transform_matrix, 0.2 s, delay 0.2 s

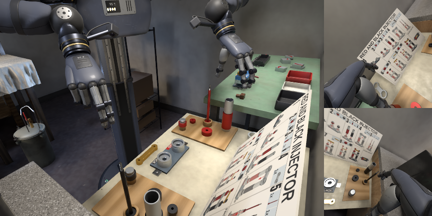R 451 -193 260, 0 0 -100, 100 0 0, 96, tips 15 -12 123, 23 106 124, 6 106 125, -10 40 66, -21 39 60. L 487 214 259, 0 0 -100, -100 0 0, 96, tips 15 12 123, 23 -106 124, 6 -106 125, -10 -40 67, -21 -39 60. Base. Camera 883 -253 475, -78 41 -47, 49 87 -6
right matrix: 0.000 1.000 -0.001 0.451 1.000 0.000 0.000 -0.193 0.000 -0.001 -1.000 0.260; gripper: 0.096; thumb: 0.015 -0.012 0.123; index: 0.023 0.106 0.124; middle: 0.006 0.106 0.125; ring: -0.010 0.040 0.066; little: -0.021 0.039 0.060
left matrix: 0.000 -1.000 0.000 0.487 -1.000 0.000 -0.001 0.214 0.001 0.000 -1.000 0.259; gripper: 0.096; thumb: 0.015 0.012 0.123; index: 0.023 -0.106 0.124; middle: 0.006 -0.106 0.125; ring: -0.010 -0.040 0.067; little: -0.021 -0.039 0.060
base: 0.000 0.000 0.000

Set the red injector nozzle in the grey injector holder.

right matrix: -0.132 0.991 -0.003 0.459 0.991 0.132 0.000 -0.180 0.000 -0.003 -1.000 0.198; gripper: 0.072; thumb: 0.015 0.005 0.125; index: 0.024 0.088 0.126; middle: 0.006 0.090 0.125
left matrix: -0.149 -0.989 -0.001 0.450 -0.989 0.149 0.001 0.193 -0.001 0.001 -1.000 0.218; gripper: 0.072; thumb: 0.015 -0.005 0.125; index: 0.024 -0.088 0.126; middle: 0.006 -0.090 0.125; ring: -0.010 -0.040 0.066
